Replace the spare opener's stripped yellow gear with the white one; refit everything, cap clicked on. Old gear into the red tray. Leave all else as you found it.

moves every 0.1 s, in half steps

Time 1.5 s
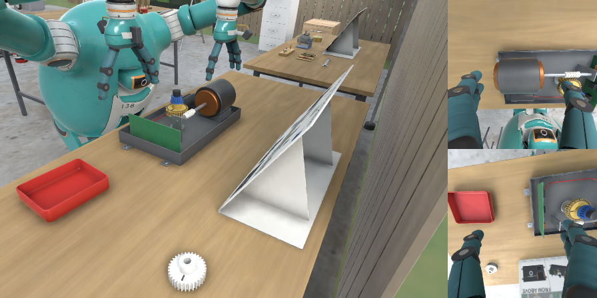C531 R452560425501600500555500583126t500425646i512574647m488574647e387517389 L507566485500600499444500417126t500575645i512426647m488426647e531522554

hold
R500494500e505506497 L500494500e507508496
R498478501e512508489 L498478501e508512490
R498460501499500498500e518502488 L500460500499500498500e505504487
R500450500e520494491 L499448498e503492486
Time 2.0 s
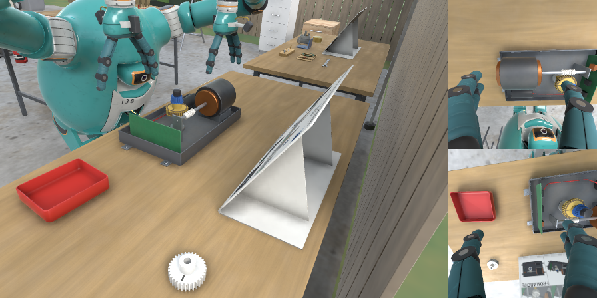C531 R451553425502600499555500583126t500425646i512574647m488574647e390518388 L507560485501600499444499417126t500575645i512426647m488426647e533523552

R500448500e520490494 L498448501e498486487
R500456500500500500500e518488495 L498458501e498486489
R500462500e515488497 L500462500e496482493
R502472499e515492497 L502472499e496486493
R502490499501500502500e517506496 L502492499501500502500e497500495
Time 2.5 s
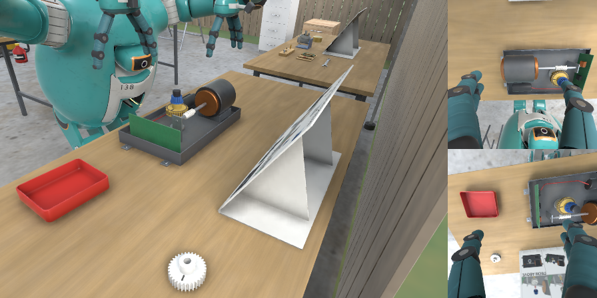C531 R451543425502600499555500583126t500425646i512574647m488574647e394515386 L507549485501600499444499417126t500575645i512426647m488426647e532519550

R503502501e512512497 L502504499e499508496
hold
hold
hold
hold
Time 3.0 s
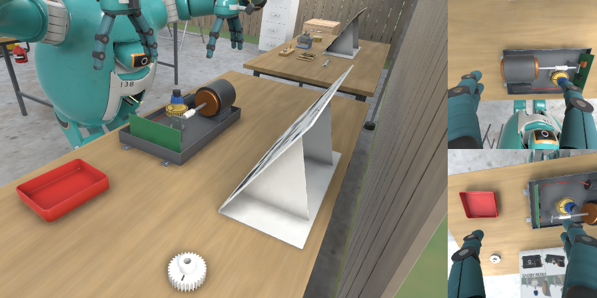C531 R451543425501600500555500583126t500425646i512574647m488574647e396517386 L507550485500600499444500417126t500575645i512426647m488426647e532520549

B501497506
B503489518
B506481531
R498502494 B508477538
B507477537
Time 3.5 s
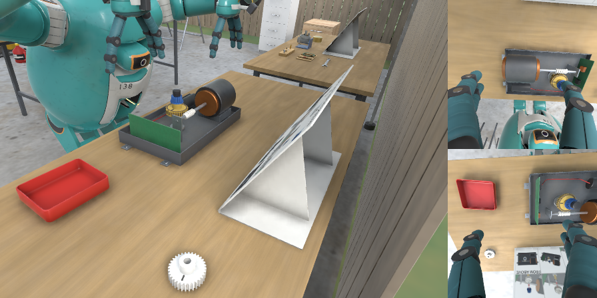C531 R459544421501600500547500588126t500425646i512574647m488574647e405517379 L508550486501600499453500412126t500575645i512426647m488426647e527520553

B505483528
B502492513
hold
hold
hold
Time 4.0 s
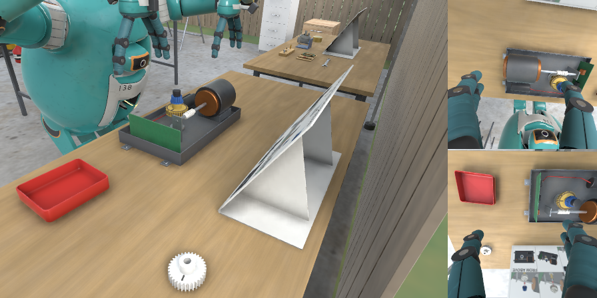C531 R461543421501600500544500590126t500425646i512574647m488574647e411517374 L508550487500600499456499410126t500575645i512426647m488426647e524520554

hold
hold
hold
hold
R504504513500496500500t500507500i500493500m500493500e506492504 L493510513t500492500i500508500m500508500e498492519
R509510527500492500500t500512500i500488500m500488500e515486508 L483522529t500488500i500512500m500512500e496484536
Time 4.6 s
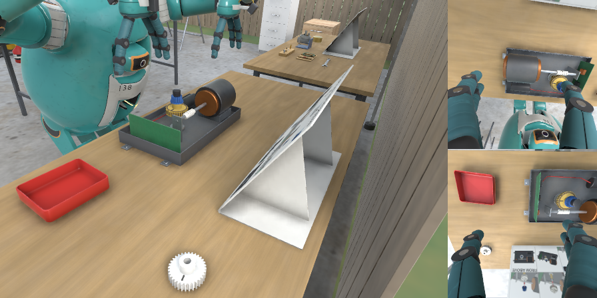C531 R461544421501600500544500590126t500425646i512574647m488574647e411516375 L508550487500600499456499410126t500575645i512426647m488426647e524520556

R510512538500490500500t500511500i500489500m500489500e521482510 L472534547t500489500i500511500m500511500e493478557
R511512539500490500500t500509499i500490499m500490499e523484511 L466542557t500491499i500511499m500511499e492490564
R511512539500490500500t500507500i500489500m500489500e528492511 L464542558t500493500i500511500m500511500e492504560
R512514537500490500500t500506500i500489500m500489500e533496512 L467540555501500502500t500494500i500511500m500511500
R512514537500490500500t500506500i500488500m500488500e535502512 L473534545t500494500i500512500m500512500
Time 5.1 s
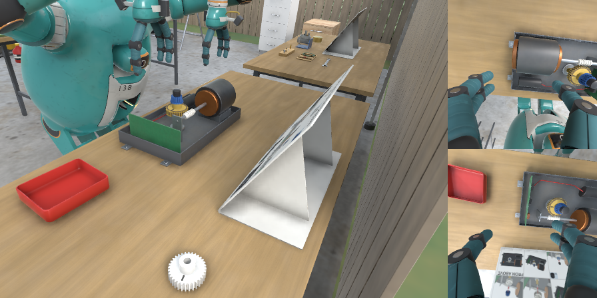C531 R464547431501600500535500594098t500441646i512556647m488556647e419513377 L500561501501600499456500410098t500559646i512445647m488445647e523518572

R513512538500490500500t500506500i500489500m500489500 L479524535t500493500i500512500m500512500
R512514537501490502500t500507500i500489500m500489500 L485518523t500493500i500512500m500512500
R512512537502488499500t500508500i500488500m500488500 L491510513t500492500i500512500m500512500
R512512537502490499500t500509500i500488500m500488500 L496506506501500502500t500491500i500512500m500512500
R512514537500490500500t500509500i500488500m500488500 Lt500491500i500505500m500505500
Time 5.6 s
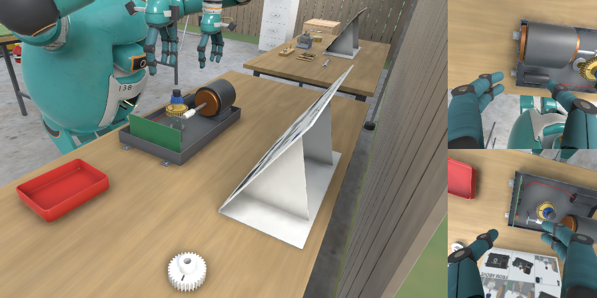C531 R468551442501600500524500597068t500452646i512537647m488537647e429515382 L496566508500600500456500410068t500548646i512463647m488463647e522520577

R513514538500490500500t500509500i500495500m500495500 Lt500491500i500505500m500505500
R511514539500490500500t500509500i500495500m500495500 Lt500491500
R510516538500490500500t500511500i500497500m500497500 Lt500498500i500503500m500503500
R511516535500490500500t500501500i500498500m500498500 Lt500489498i500510498m500510498
R511518535501490502500t500507498i500492498m500492498 Lt500495500i500501500m500501500
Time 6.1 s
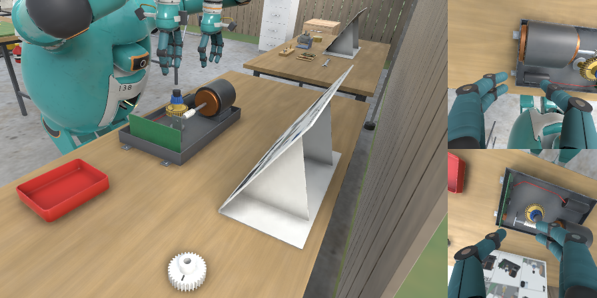C531 R472555452500600499515500599048t500465646i512530647m488530647e440516387 L496566508500600500456500410051t500538646i512469647m488469647e522520577

R511520535500490500500t500504500i500499500m500499500 Lt500495500
R509524531500490500500t500508499i500496499m500496499
R507528528502490499500t500515497i500491498m500491498
R507534519502490499500t500502500i500500501m500500501
R504534512500490500500i500504501m500504501
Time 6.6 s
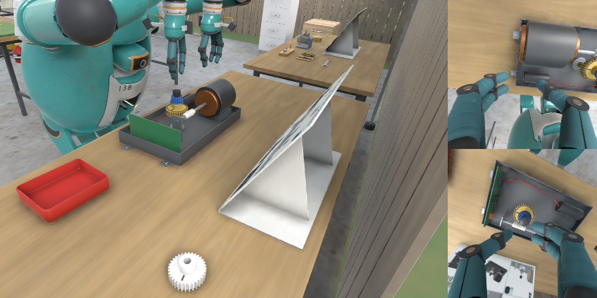C531 R474562460500600500506500600028t500477644i512522645m488522645e447520392 L496566508500600500456500410047t500533646i512469647m488469647e522520577

R501526506500492500500
R499518503
R500510500
hold
hold
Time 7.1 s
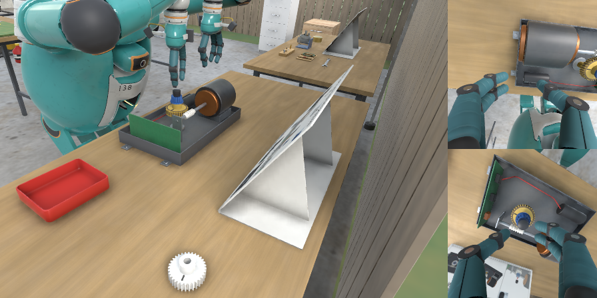C531 R475567461500600500502500600040t500471645i512528647m488528647e448523392 L496566508500600500456500410047t500533646i512469647m488469647e522520577

hold
hold
R500520500t500504500i500495500m500495500e498506496
R500540500e498514496
R499544498t500504500i500495500m500495500
R500534500t500504500i500495500m500495500
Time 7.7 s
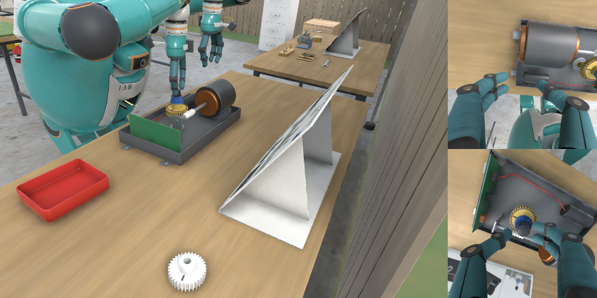C531 R475573461500600500502500600032t500475645i512524647m488524647e447526392 L496566508500600500456500410047t500533646i512469647m488469647e521520577

R498520501t500504500i500495500m500495500
Rt500504500i500495500m500495500
Rt500504500i500495500m500495500
Rt500504500i500495500m500495500
Rt500504500i500495500m500495500
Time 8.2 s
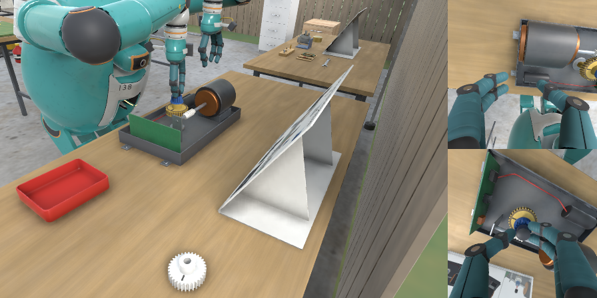C531 R474576461500600500502500600020t500480645i512517647m488517647e447527391 L496566508500600500456500410047t500533646i512469647m488469647e522520577

Rt500504500i500495500m500495500
Rt500504501i500495500m500499500
Rt500504499i500496499m500496499
Rt500514494i500489495m500488495
Rt500523488i500482491m500480491
Rt500523488i500481491m500480491
Rt500522489i500482492m500481492
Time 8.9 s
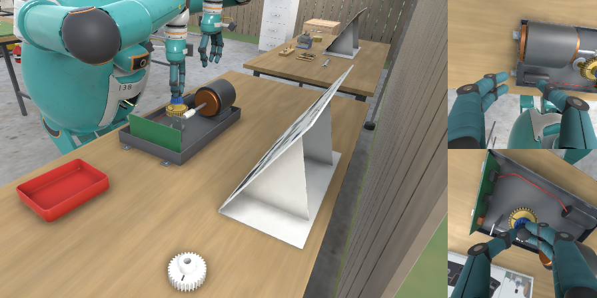C531 R474576461500600500502500600012t500485645i512513646m488514646e447528391 L496566508500600500456500410047t500533646i512469647m488469647e522520577

R502494499t500523489i500482492m500481492
R502490499t500525487i500480491m500479491
R500486500m500478490
R500486500
R500494500
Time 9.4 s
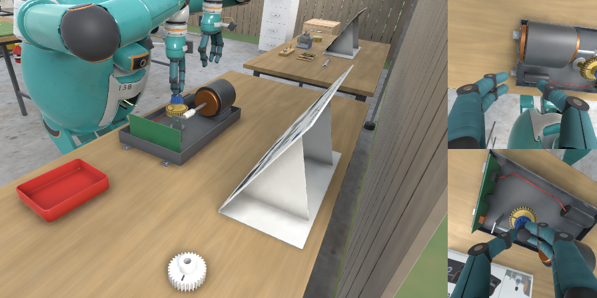C531 R474574461500600500502500600010t500486644i512512646m488514646e447526391 L496566508500600500456500410047t500533646i512469647m488469647e522520577

R500496500
R500496500
R500496500
R500496500
R500496500
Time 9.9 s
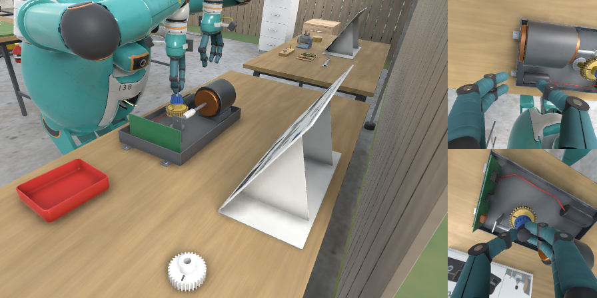C531 R475573461500600500502500600010t500486644i512512646m488514646e447526392 L496566508500600500456500410047t500533646i512469647m488469647e522520577

R500490500
R500480500
R500472496
R500470487 L499500498
R497480468 L493498486
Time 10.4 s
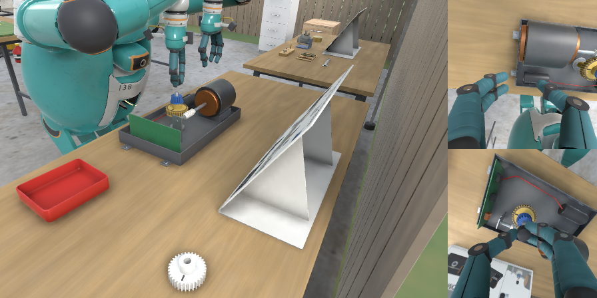C531 R474567459500600500502500600010t500486644i512512646m488514646e446523391 L496566508500600500456500410047t500533646i512469647m488469647e522520577

R496494448 L486496467
R495514427 L477496445
R495526411 L469494428
R494536403 L465492417
R493540401 L461494410
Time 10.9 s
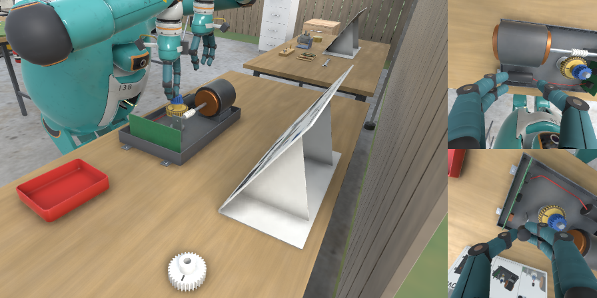C531 R473571439500600500502500600010t500486644i512512646m488514646e429526379 L489565492500600500456500410047t500533646i512469647m488469647e524519557

R494542403 L460494406
R494546404 L459494409
R494552409e428506478 L462498416
R496558412 L466502423499500498500e476490420
R498562416 L473510437e477494436
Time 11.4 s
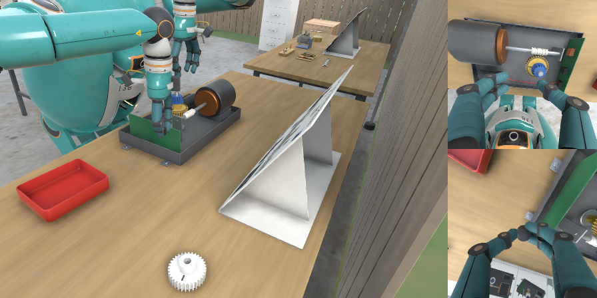C531 R471585413500600500502500600010t500486644i512512646m488514646e408530372 L478564469500600501456500410047t500533646i512469647m488469647e519517529

R499564422 L479518450e484504454
R499566436 L487528469e492516470
R500562451 L493530486e497518486
R500554469 L497526495e501512497
R500548487 L500518500
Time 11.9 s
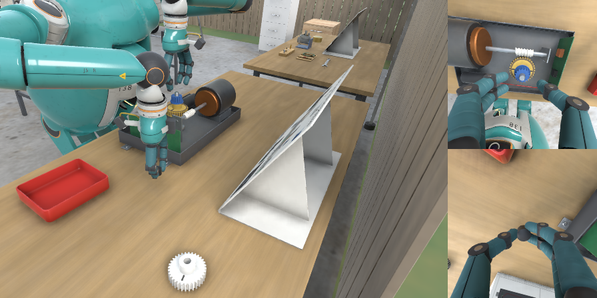C531 R471602397500600500502500600010t500486644i512512646m488514646e401534370 L474570461500600500456500410047t500533646i512469647m488469647e516520522

R500536496
R500526500
R498518501
R498512501 L500500500
R500506500
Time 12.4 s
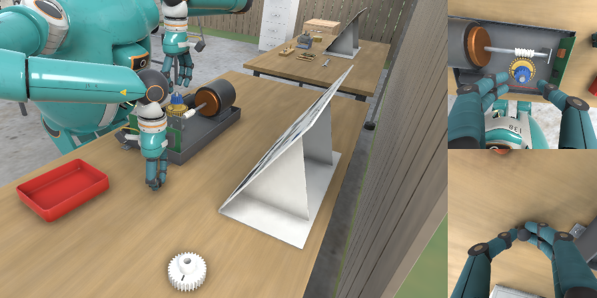C531 R471609396500600500502500600010t500486644i512512646m488514646e401537370 L474571461500600500456500410047t500533646i512469647m488469647e516521522

hold
hold
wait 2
Rt500513495i500490496m500489496 L499520498t500495500i500505500m500505500
Rt500501500i500499500m500499500 L499538498
Rt500499500i500501500m500501500 L500540500t500495500i500505500m500505500
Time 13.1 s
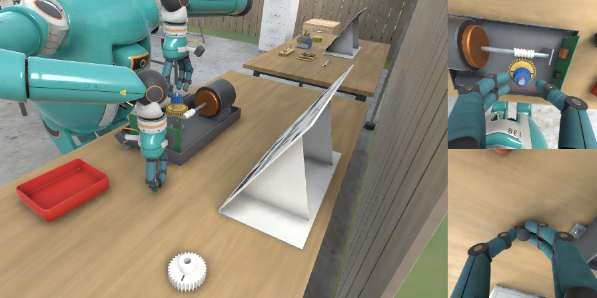C531 R471609396500600500502500600011t500485645i512512646m488514646e401537370 L474574461500600500456500410043t500531646i512471647m488471647e517523522

Rt500498500i500503500m500503500 L502532499t500495500i500505500m500505500
Rt500497499i500504500m500504500 L499520498t500495500i500505500m500505500
Rt500492500i500510500m500509500 Lt500495500i500505500m500505500
R501502502t500485500i500517500m500516500 L500500500t500495500i500505500m500505500
Ri500519500m500517500 Lt500495500i500505500m500505500
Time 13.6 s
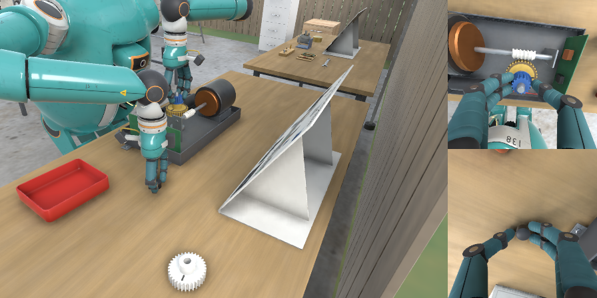C531 R471609396500600500502500600027t500477645i512521646m488521646e401537370 L474580461500600500456500410027t500523645i512479647m488479647e517526521

R501500502t500488500i500516500m500515500 Lt500495500i500505500m500505500
Rt500495500i500511500m500511500 Lt500500499i500505500m500501500
R500498500t500501500 Lt500495498i500504498m500504498
Rm500503501 Lt500484494i500511496m500512496
Rt500504501i500496501m500496501 Lt500474488i500517492m500520492
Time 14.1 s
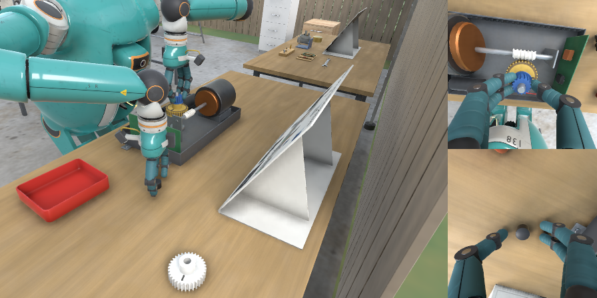C531 R471609396500600500502500600052t500468645i512537646m488537646e401537370 L474580461500600500456500410022t500520645i512482646m488481646e517526522

Ri500493501m500493501 Lt500479491i500515494m500517494
Rm500493500 Lt500482492m500516494
R500498500i500495500 L500498500t500483493
R500482500m500497500 L500492500
R501462502 L500482500
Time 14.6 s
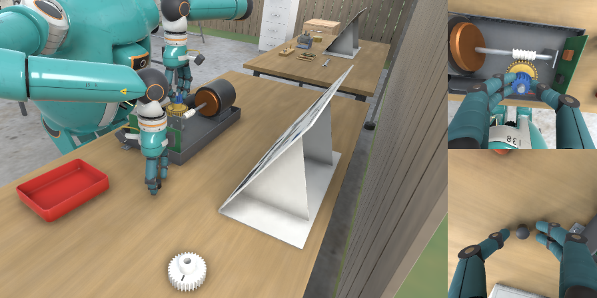C531 R471608396500600500502500600043t500470646i512530647m488530647e401537370 L474580461500600500456500410020t500519645i512482646m488481647e517525521

R499444512m500499500 L500468500
R499432525 L500458500
R500424545 L501450502
R499424565 L504450507
R499428579 L510460524
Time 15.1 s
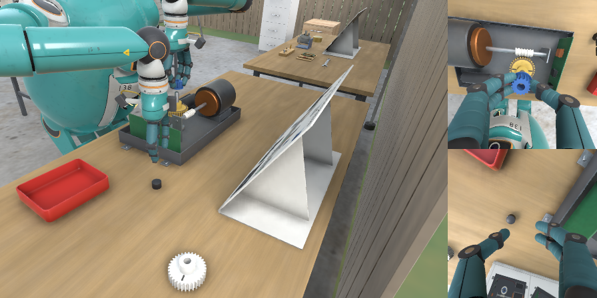C531 R471591404501600500502500600042t500470646i512529647m488529647e404531371 L474569461500600500456500410020t500519645i512482646m488481647e516519522

R500434585e554480513 L519472542
R503446590 L530486563
R506454596 L536494580
R507460599 L539500590
R508464601 L540502594t500482493i500516494m500518494
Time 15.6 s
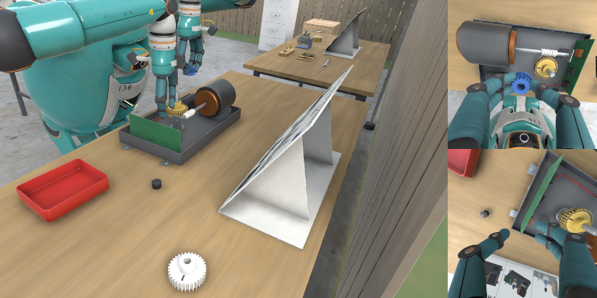C531 R472574431500600500502500600042t500470646i512529647m488529647e423527376 L483564479501600499456500410020t500519645i512482646m488481647e522518541

R509470598 L540506592501500502500t500483493i500515494m500517494
R507474595e581480549 L537506587e502502606
R506480584 L531506576i500513495e496500594
R505488572 L528504564
R505504554 L523504551
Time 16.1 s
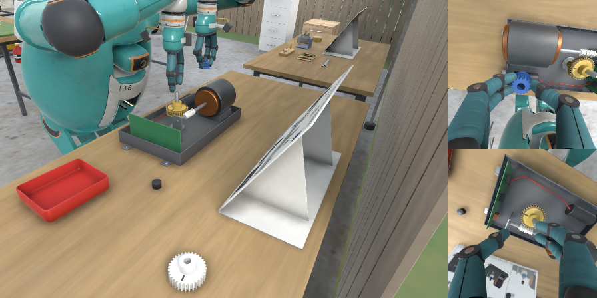C531 R474568454500600499502501600042t500470646i512529647m488529647e444523389 L492566500500600499456499410020t500519645i512483646m488481647e523520569

R503518537 L518502540
R501532520 L512502528
R501536506 L506502517
R500530500
R500520500
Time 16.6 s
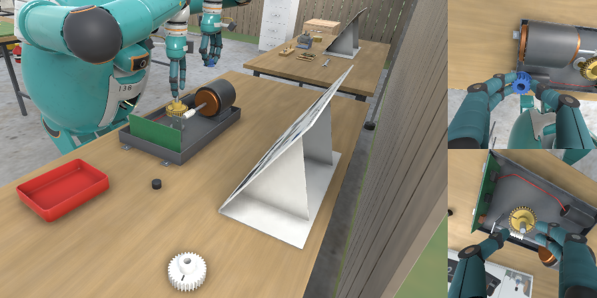C531 R475575461500600500502500600042t500470646i512529647m488529647e448528392 L496566508500600500456500410020t500519645i512483646m488481647e522520577

R500510500
hold
hold
hold
hold
R499518498t500506500i500495500m500495500
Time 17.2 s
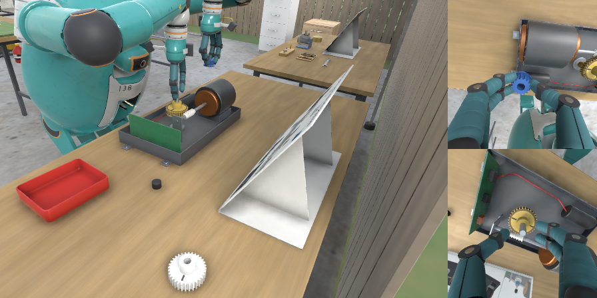C531 R475576461500600500502500600042t500470646i512529647m488529647e448528392 L496566508500600500456500410020t500519645i512483646m488481647e522520577

R499536498
R500540500t500506500i500495500m500495500
R500534500t500506500i500495500m500495500
R500518500t500506500i500495500m500495500
R500506500t500506500i500495500m500495500
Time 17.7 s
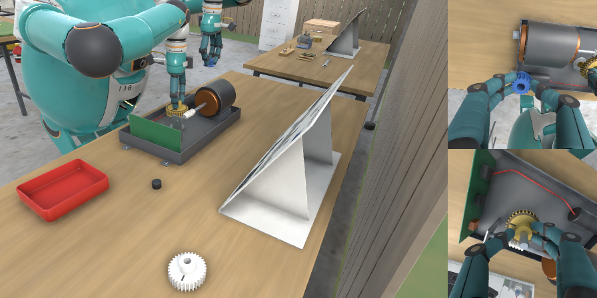C531 R475584461500600500502500600026t500479646i512522647m488522647e448534391 L496566508500600500456500410020t500519645i512483646m488481647e522520577

Rt500506500i500495500m500495500
Rt500503500i500495500m500495500
Rt500500499i500495500m500499500
Rt500506498i500497499m500496499
Rt500517493i500490496m500488496
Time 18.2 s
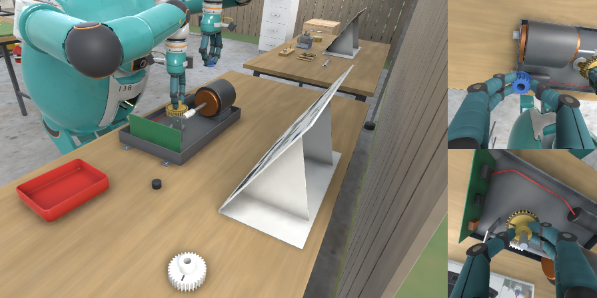C531 R475584461500600500502500600019t500482646i512518647m488519647e448534391 L496566508500600500456500410020t500519645i512483646m488481647e522520577

Rt500526488i500483493m500481493
Rt500521490i500486494m500485494
R498498501m500485494
R498492501t500520491
R499482503t500521490i500485494m500484493
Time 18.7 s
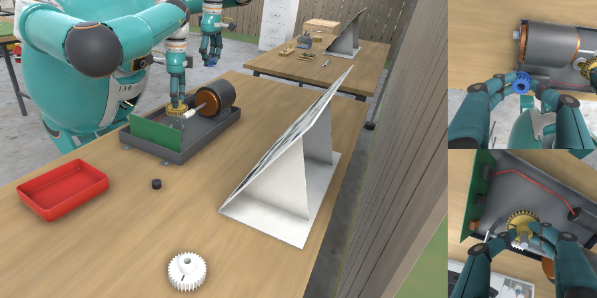C531 R475584460500600500502500600016t500484645i512517646m488518647e448533391 L496566508500600500456500410020t500519645i512483646m488481647e522520577

R501466502t500524488i500483493m500482492
R501452502t500526486i500481492m500480491
R501438502t500527486i500480492m500479491
R500432500e497456504
R500436500e496456504
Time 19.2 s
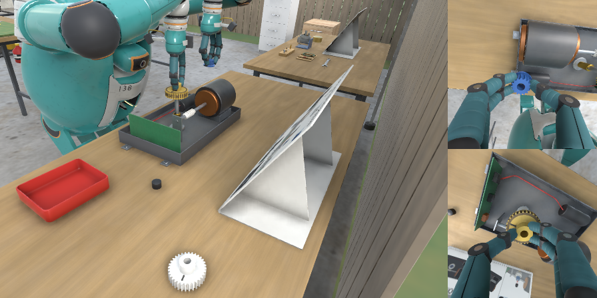C531 R474571461500600500502500600016t500484645i512517646m488517646e448525392 L496566508500600500456500410020t500519645i512483646m488481647e522521577

R500444496
R493460481500498500500 L500500500
R482478464
R471494443500498500500
R465506426
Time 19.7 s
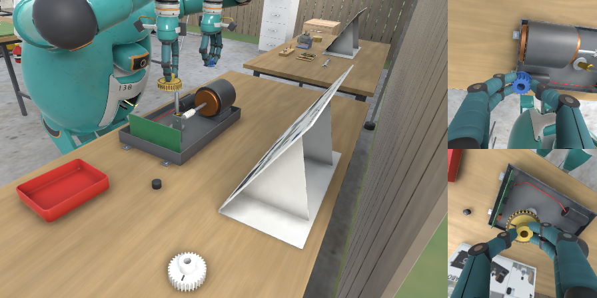C531 R470562451501600500500500600016t500484645i512517646m488517646e440520387 L496566508500600500456500410020t500519645i512483646m488481647e522520577

R460516415499498503500
R457522410
R456526408500498500500
R456526408
R458526407498498501500e377492472 Lt500484494m500518493
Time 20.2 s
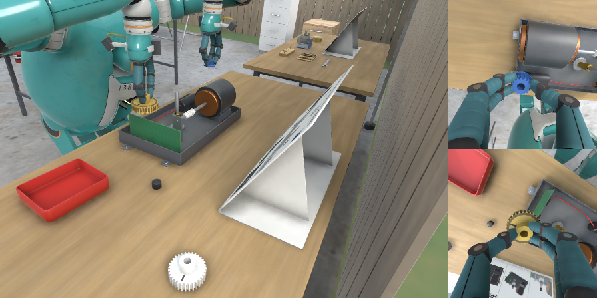C531 R457568426500600500499500600016t500484645i512517646m488517646e410524373 L496566508500600500456500410020t500519645i512483646m488481647e522520577

R460526406498496501500e375480487
R457528410
R452528412500498500500
R444528416
R440532421500498500500
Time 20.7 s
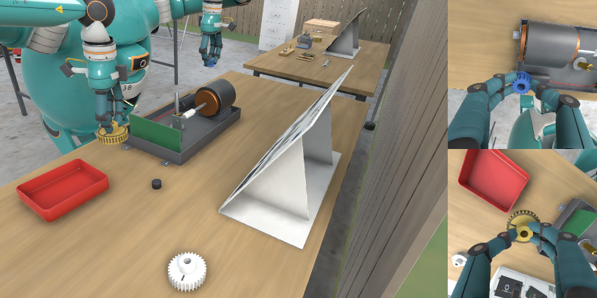C531 R445576404500600501497499600016t500484645i512517646m488517646e377516375 L496566508500600500456500410020t500519645i512483646m488481647e522520577

R435534429
R433532438498498501500
R436530452
R442526464500498500500
R452522475500498500500e462478532
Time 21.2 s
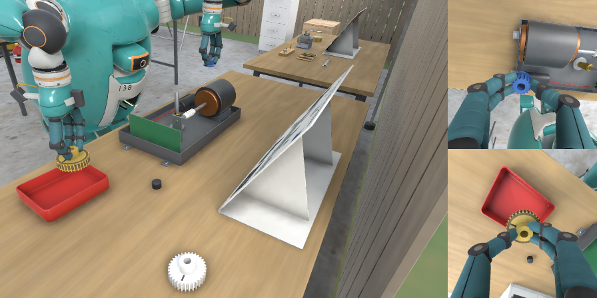C531 R428584389500600500495500600016t500484645i512517646m488517646e357503387 L496566508500600500456500410020t500519645i512483646m488481647e522520577

R461518484500498500500e470486524
R473510491
R484506495498498501500
hold
hold
hold
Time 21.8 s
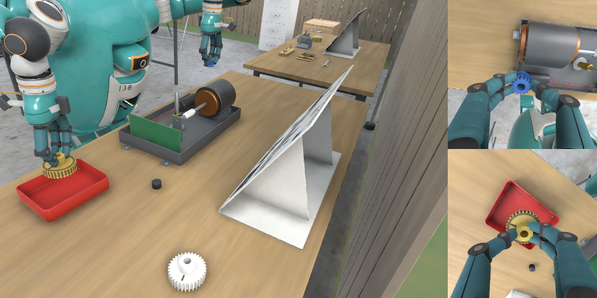C531 R421588386500600500493500600016t500484645i512517646m488517646e353500391 L496566508500600500456500410020t500519645i512483646m488481647e522520577

hold
hold
R500518500
R499538498
R499546498
R502546499
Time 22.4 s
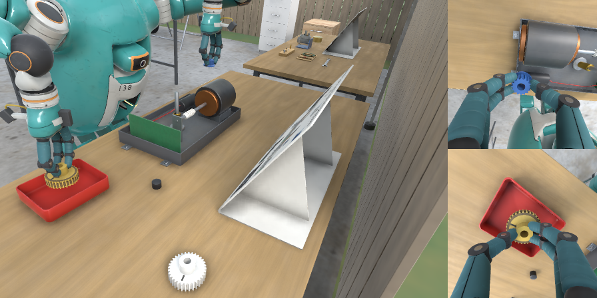C531 R421595386499600500494500600016t500484645i512517646m488517646e355502389 L496566508500600500456500410020t500519645i512483646m488481647e522520577

R500540500
R500530500
R500522500
R500516500t500526487i500479491
hold
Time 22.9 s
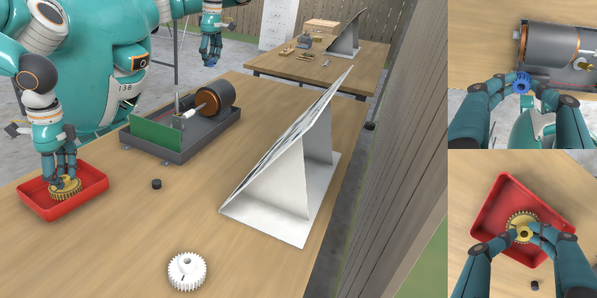C531 R422602386499600500494500600016t500484645i512517646m488517646e358504386 L496566508500600500456500410020t500519645i512483646m488481647e522520577

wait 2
Rt500514494i500489496m500489496
Rt500500499i500499500m500499500
Rt500499500i500501500m500501500
Rt500498500i500503500m500503500
Rt500497500i500504500m500504500
Rt500491500i500508500m500508500
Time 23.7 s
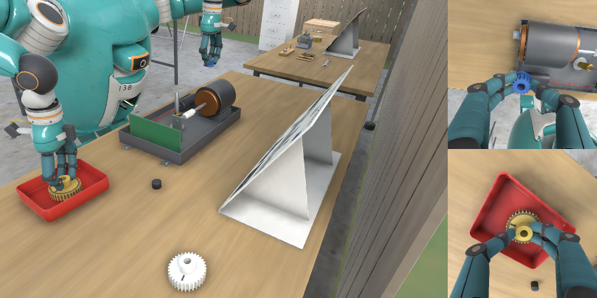C531 R422602386499600500494500600022t500481645i512520646m488520647e358504386 L496566508500600500456500410020t500519645i512483646m488481647e522520577

Rt500486500i500513500m500513500
Rt500489500i500509500m500509500
Rt500494500m500505500
hold
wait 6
R500492500
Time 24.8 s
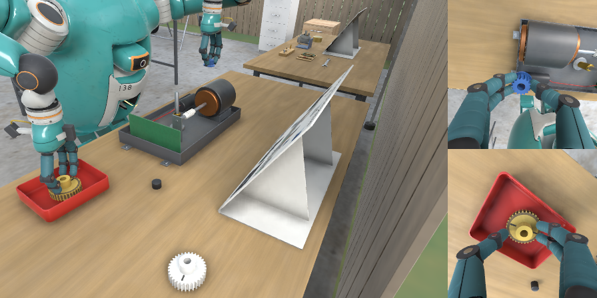C531 R422602386499600500494500600045t500468646i512531647m488531647e358504386 L496566508500600500456500410020t500519645i512483646m488481647e522520577

R500474500
R504458498500498500500
R511452495502496499500
R525460483502496499500
R545472469500496500500
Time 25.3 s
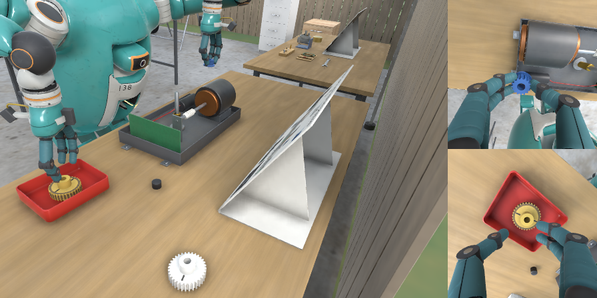C531 R425592384500600500491500600045t500468646i512531647m488531647e356502388 L496566508500600500456500410020t500519645i512483646m488481647e522520577

R567486455498494501500
R582496445500494500500
R588502440500496500500
R592506438497496499500
R593508440497494499500
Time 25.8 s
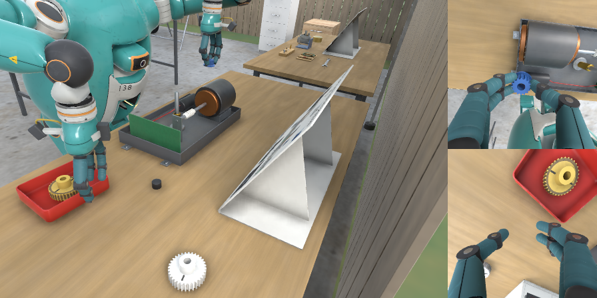C531 R448591368500600500486500599045t500468646i512531647m488531647e373516375 L496566508500600500456500410020t500519645i512483646m488481647e522520577

R595508439499494498500e587556472
R595508439497496499500
R593508440497496499500
R591510441498494501500
R590508439497494499500
